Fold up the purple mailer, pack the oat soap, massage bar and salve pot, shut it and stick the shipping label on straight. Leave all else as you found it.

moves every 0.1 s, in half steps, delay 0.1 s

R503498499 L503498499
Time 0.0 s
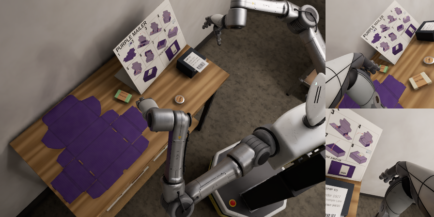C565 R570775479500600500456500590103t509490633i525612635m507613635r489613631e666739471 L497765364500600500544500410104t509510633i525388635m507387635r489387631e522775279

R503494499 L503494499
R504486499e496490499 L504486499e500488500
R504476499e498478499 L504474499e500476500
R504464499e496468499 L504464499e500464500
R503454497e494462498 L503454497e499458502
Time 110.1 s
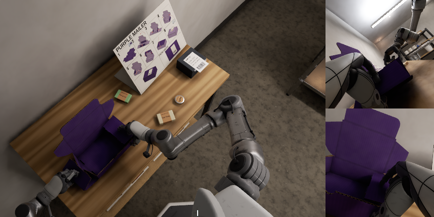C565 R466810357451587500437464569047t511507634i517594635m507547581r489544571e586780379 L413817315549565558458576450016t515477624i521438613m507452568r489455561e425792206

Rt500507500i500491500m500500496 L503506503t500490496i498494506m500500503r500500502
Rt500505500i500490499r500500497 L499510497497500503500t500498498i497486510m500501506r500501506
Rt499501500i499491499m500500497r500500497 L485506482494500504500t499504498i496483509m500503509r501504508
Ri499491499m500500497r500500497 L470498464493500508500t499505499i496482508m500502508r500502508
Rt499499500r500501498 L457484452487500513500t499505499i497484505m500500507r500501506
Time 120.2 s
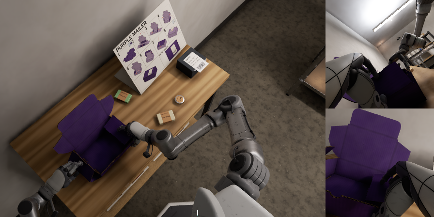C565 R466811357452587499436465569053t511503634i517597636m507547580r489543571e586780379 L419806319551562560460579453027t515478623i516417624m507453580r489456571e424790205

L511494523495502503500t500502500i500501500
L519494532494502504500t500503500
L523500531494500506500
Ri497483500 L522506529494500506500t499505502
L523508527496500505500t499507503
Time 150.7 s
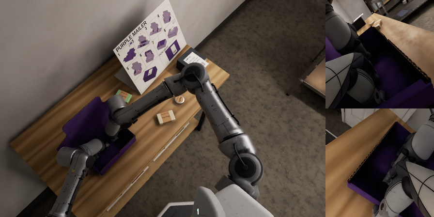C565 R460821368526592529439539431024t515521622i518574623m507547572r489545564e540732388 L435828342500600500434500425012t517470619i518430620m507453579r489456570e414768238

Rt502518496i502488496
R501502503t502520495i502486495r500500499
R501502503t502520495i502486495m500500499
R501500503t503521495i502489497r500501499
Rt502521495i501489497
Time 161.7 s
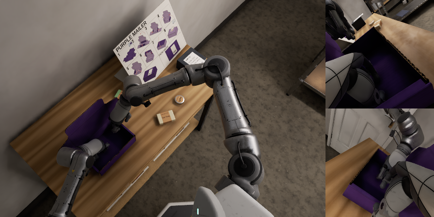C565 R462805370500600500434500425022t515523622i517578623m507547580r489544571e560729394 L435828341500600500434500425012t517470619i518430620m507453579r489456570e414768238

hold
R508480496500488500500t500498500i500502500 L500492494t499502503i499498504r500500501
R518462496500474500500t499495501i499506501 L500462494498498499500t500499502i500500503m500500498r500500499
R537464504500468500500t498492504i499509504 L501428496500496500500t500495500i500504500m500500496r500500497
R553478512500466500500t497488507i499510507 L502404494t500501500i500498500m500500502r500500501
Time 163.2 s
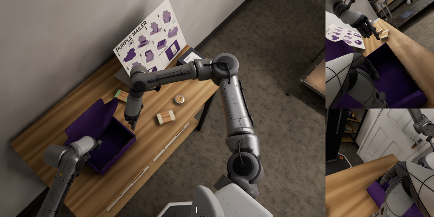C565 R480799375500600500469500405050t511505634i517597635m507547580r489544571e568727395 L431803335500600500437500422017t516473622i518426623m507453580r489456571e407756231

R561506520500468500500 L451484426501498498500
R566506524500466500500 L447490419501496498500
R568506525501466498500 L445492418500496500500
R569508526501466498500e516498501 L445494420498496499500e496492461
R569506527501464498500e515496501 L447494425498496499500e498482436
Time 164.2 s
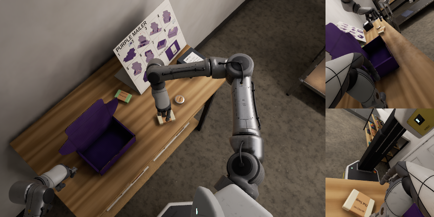C565 R512803388499600500527500404050t511505634i517597635m507547580r489544571e582727395 L410799305500600500441500419017t516473622i518426623m507453580r489456571e404749199

hold
hold
hold
hold
R503496499
L503498499
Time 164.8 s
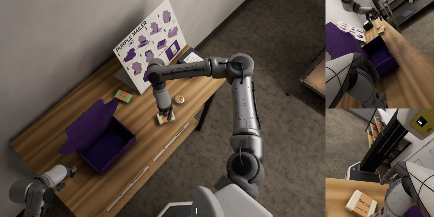C565 R513803388500600500528500404050t511505634i517597635m507547580r489544571e582727395 L410799305500600500441500419017t516473622i518426623m507453580r489456571e404749200

hold
R503498497
hold
hold
R504540501502496501500
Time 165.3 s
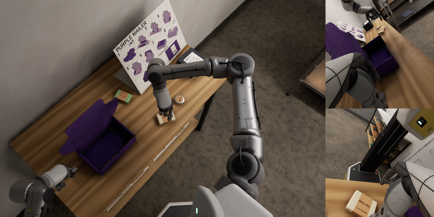C565 R513803388500600500528500404050t511505634i517597635m507547580r489544571e583727395 L410799305500600500441500419017t516473622i518426623m507453580r489456571e404749200

R505580504502492501500
R506586502500492500500e475544500 L501498498
R504568501
R503548499
R503534497
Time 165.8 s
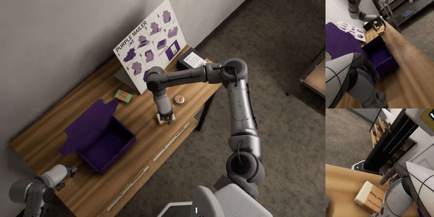C565 R514820389500600500532500405050t511505634i517597635m507547580r489544571e579735395 L410799305500600500441500419017t516473622i518426623m507453580r489456571e404749199

R503518497
hold
hold
R500500500t500502500i499497499
R501502498t501505497i500494496
R501504498t502506496i500493495
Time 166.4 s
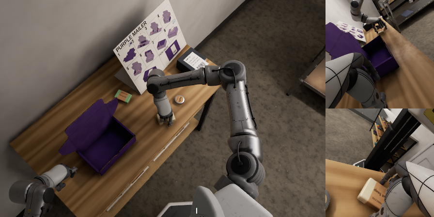C565 R514824389500600500532500405048t511506634i516595635m507547580r489544571e579738394 L410799305500600500441500419017t516473622i518426623m507453580r489456571e404749199

Rt501506495i500495495
R503502499t501505495i500496495
R503502499t501504495i500496495
R503504499t501504495i500495495
R501504498t501503496i500495496
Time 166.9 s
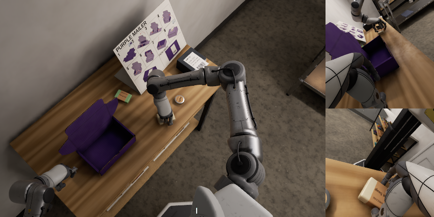C565 R514825389500600500532500405035t514515626i516586626m507547580r489544571e578739394 L410799305500600500441500419017t516473622i518426623m507453580r489456571e404749199

Rt500503501i500497500
Rt500508502i501491500m500500497r500500498
Rt500515501i502486499r500500497
Rt500517499i502484497m500500496r500500497
R503496499t501518496i502484495m500500496r500500497
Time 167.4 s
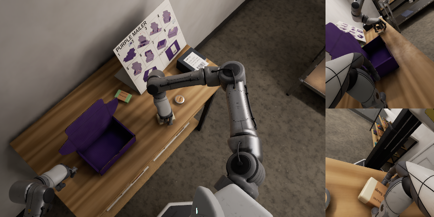C565 R514826389500600500532500405032t514516626i516583626m507547578r489544569e578739394 L410799305500600500441500419017t516473622i518426623m507453580r489456571e404749199

R503480499500510500500t501517496r500500497
R501462498500522500500t501517496m500500497r500500497
R501444498500530500500t501517497m500500497r500500497
R501432496500534500500t501517497m500500497r500501497
R501430498499538502500t501517497m500500497r500501497e534456499
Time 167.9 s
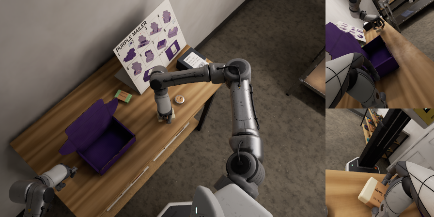C565 R514817389500600501516501401032t514517626i516583625m507547573r489544565e583735394 L410799305500600500441500419017t516473622i518426623m507453580r489456571e404749199

R499432497499538502500t501517497m500500497r500501497
R494440494498538499500t501518497r500501498
R487448489498538499500t500518497m500501498r500501498
R476460483499538502500t500518496r500501499
R467472478499538502500t500518496r500501499
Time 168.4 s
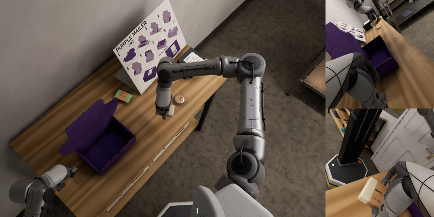C565 R511801388500600501481501402032t514516626i516583625m507547569r489546561e592725393 L410799305500600500441500419017t516473622i518426623m507453580r489456571e404749199

R459484471500538500500t500517496m500501499
R450492466500538500500t500517497
R445498462499538502500t500517497e482494502
R443500462499538502500t500517497
R444500460499538502500t500517497
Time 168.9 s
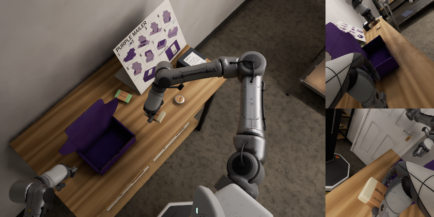C565 R499799380501600500447501415033t514517625i516583625m507549568r489546560e592722393 L410799305500600500441500419017t516473622i518426623m507453580r489456571e404749200

R444502460501538503500t500517497
R443502462501538503500t500517497
R443502462501538503500t500517497
R443502462501538503500t500517497
R444502460501538503500t500517497
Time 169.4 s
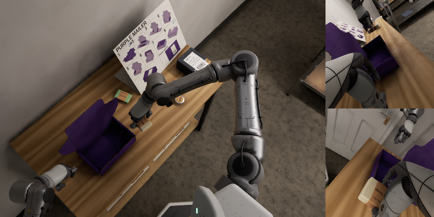C565 R483800371501600500421501439033t514517625i516583625m507549568r489546560e585722394 L410799305500600500441500419017t516473622i518426623m507453580r489456571e404749200

R444502460501538503500t500517497
R444502460501538503500t500517497
R442502459501538503500t500517497
R442502459501540503500t500517497
R443502462501540503500t500517497
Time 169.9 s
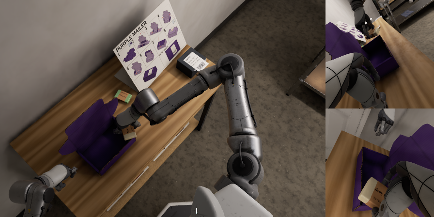C565 R466800360502600500403501474033t514517625i516583625m507549568r489546560e571730395 L410799305500600500441500419017t516473622i518426623m507453580r489456571e404749199

R443502462501538503500t500517497e436550491
R443504462501538503500t500517497
R443504462501538503500t500517497i503485496
R443502462502538501500t500517497
R443502462504538501500t499517497
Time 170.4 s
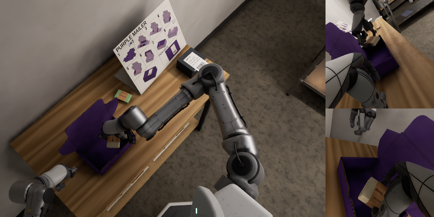C565 R452801351501600499400501505033t514517625i517583625m507549568r489546560e558740392 L410799305500600500441500419017t516473622i518426623m507453580r489456571e404749199

R443502462504538501500t499517497
R443502462502538501500t499517497
R445500462502538501500t499517497e413524458
R452502467502534501500t499517497i501485496e423518459
R471500480504520501500t499517497e452510473
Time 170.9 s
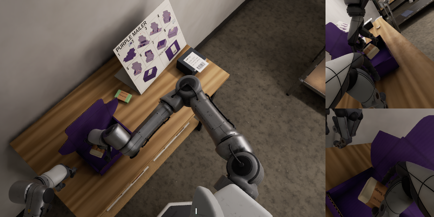C565 R437802342501600499408501539033t514517625i517583625m507549568r489546560e537749384 L410799305500600500441500419017t516473622i518426623m507453580r489456571e404749199

Rt499517497e480502489
Rt500517497
Rt499517497
Rt499517497
Rt499517497
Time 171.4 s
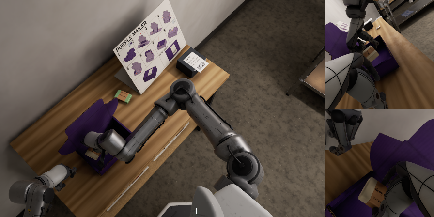C565 R434802340501600500410500545033t514517625i516583625m507549568r489546560e531750381 L410799305500600500441500419017t516473622i518426623m507453580r489456571e404749199

R499518502t499517497
R497554508t499517497
R498576512t499517497
R499572508t499517497
R501556503499500502500t499517497e502534488
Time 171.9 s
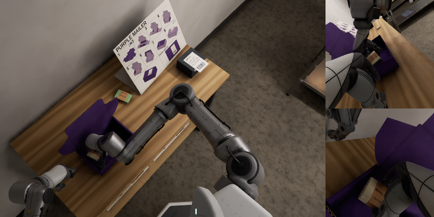C565 R433814342501600500410501544033t514517625i516583625m507549568r489546560e531756379 L410799305500600500441500419017t516473622i518426623m507453580r489456571e404749199

R504544499t499517497e503524492 L504498499
R504534499t499517497
R503526499t499517497
R503516499t499517497
Rt499517497
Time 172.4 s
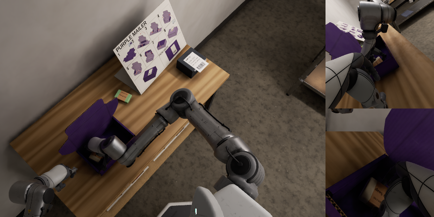C565 R433825342501600500410500544033t514517625i516583625m507549568r489546560e532763377 L410799305500600500441500419017t516473622i518426623m507453580r489456571e404749199

Rt499517497
Rt499517497
Rt499517497
Rt499517497
R504498501t499517497
R503498503t499517497
Rt499517497
R504498501t499517497
Rt499517497
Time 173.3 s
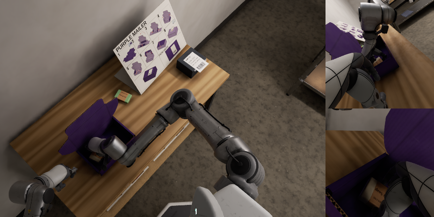C565 R433825342500600500410500545033t514517625i516583625m507549568r489546560e532763377 L410799305500600500441500419017t516473622i518426623m507453580r489456571e404749199

Rt499517497
Rt499513498i502489498
Rt500504500i501496500
R502494501t500500501i500500501
Rt500499501i500500501
R504492499i500500501
R505470497t500499501i500501501
R505442497t499496503i500502503
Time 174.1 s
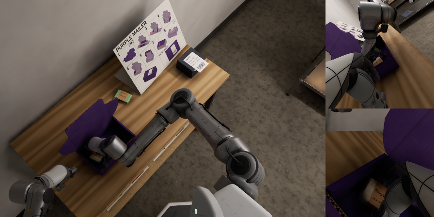C565 R434824342500600500410500545036t513515626i517585627m507549568r489546560e533763377 L410799305500600500441500419017t516473622i518426623m507453580r489456571e404749199

R508416496t499497503i499502503e493450515
R513404500t500499502i500503503m500499505r500498504e496436520
R529408514t500501500i500502501m500498508r500497507
R546422532m500499509r500498508
R565450551t500500499m499500507r500499506
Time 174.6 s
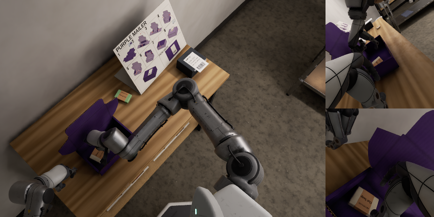C565 R437802344500600500410500545038t513513629i516589630m507547574r489544565e534751382 L410799305500600500441500419017t516473622i518426623m507453580r489456571e404749199

R577478566498502499500m499500505r500500504
R583494572r500500503e596482534
R581498574e598480529
R581500572501500498500e598480522
R579500571e597476518
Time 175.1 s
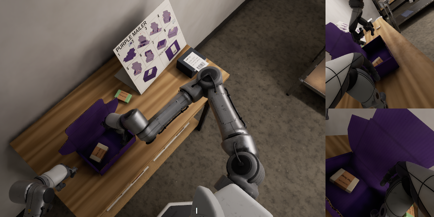C565 R457798361500600500411500545039t513513629i516589630m506547580r489544571e557744391 L410799305500600500441500419017t516473622i518426623m507453580r489456571e404749199

R579500571e599476512
R579498571e599474506
R576498576e589466500
R564502579500502500500
R526506587
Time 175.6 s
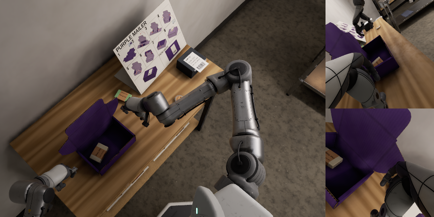C565 R478798381500600500411500545039t513513629i516589630m506547580r489544571e584737394 L410799305500600500441500419017t516473622i518426623m507453580r489456571e404749199

R486510590
R455510588
R440510583
R435508579e429510504
R436508576e428508501
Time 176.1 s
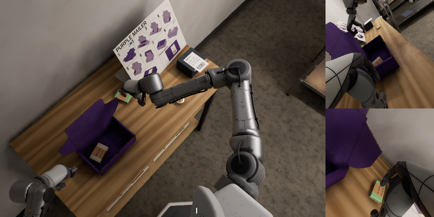C565 R468801407500600499411501546039t513513629i516589630m506547580r489544571e580736394 L410799305500600500441500419017t516473622i518426623m507453580r489456571e404749200

R442506565e429508499
R452506554
R473502531
hold
hold
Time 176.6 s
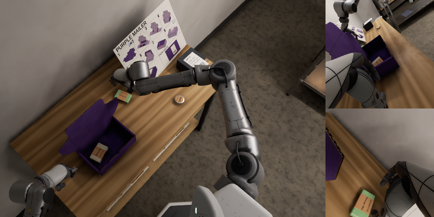C565 R458803419500600499411500546039t513513629i516589630m506547580r489544571e569737394 L410799305500600500441500419017t516473622i518426623m507453580r489456571e404749199

hold
hold
hold
R499500497
R499500496
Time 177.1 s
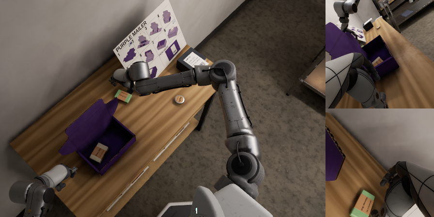C565 R458803419500600500411500546039t513513629i516589630m506547580r489544571e569737394 L410799305500600500441500419017t516473622i518426623m507453580r489456571e404749199

R499498496
hold
hold
hold
R502520501t499496503i500504503
R504540501t499495505i500505505
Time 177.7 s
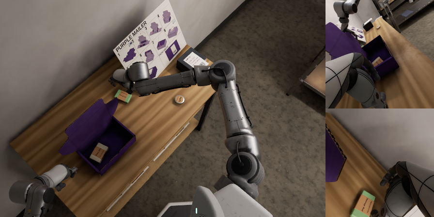C565 R458803418500600500411500546039t513513629i516589630m506547580r489544571e568737394 L410799305500600500441500419017t516473622i518426623m507453580r489456571e404749199

R504546501t498491505i500507505
R502542501t498491502i500510502
R502536501t498489501i500512501
R503532499t498490500i500511500
R503528499
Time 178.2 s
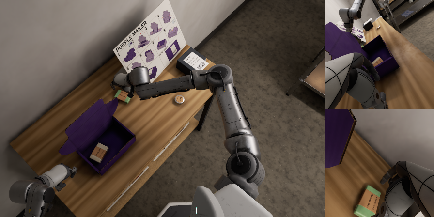C565 R458814419500600500411500546058t510501634i516602635m506547580r489544571e567744393 L410799305500600500441500419017t516473622i518426623m507453580r489456571e404749199

R503524499i500501500
R503520499
R503518499500502500500
R501514498
R501512498
